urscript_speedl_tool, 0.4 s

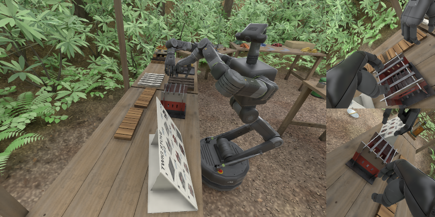R 82 425 1110, 1 100 0, -5 0 -100, 44, tips 15 18 125, 21 77 126, 4 76 125, -12 74 121, -28 78 109. L 134 363 923, -7 100 1, 98 7 -19, 43, tips 15 -18 125, 24 -76 126, 6 -76 126, -10 -40 66, -21 -39 59. Base. Camera 644, 2 56 83, 100 -4 0

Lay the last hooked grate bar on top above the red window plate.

speedl(in_tool([0.000, 0.000, 0.000, 0.00, 0.00, 0.00]), a=5) # right
rq_move(94) # right
set_thumb([0.000, -0.004, 0.000]) # right
set_index([0.000, 0.002, 0.000]) # right
set_middle([0.000, 0.009, 0.000]) # right
set_ring([0.000, 0.016, -0.002]) # right
set_little([0.000, 0.009, 0.000]) # right
speedl(in_tool([0.002, -0.005, -0.078, 0.00, 0.00, 0.00]), a=5) # left
rq_move(94) # left
set_thumb([0.000, 0.006, 0.000]) # left
set_index([0.000, -0.006, 0.000]) # left
set_middle([0.000, -0.005, 0.000]) # left
set_ring([0.000, 0.000, 0.000]) # left
set_little([0.000, 0.000, 0.000]) # left
set_base([0.000, 0.000, 0.000])
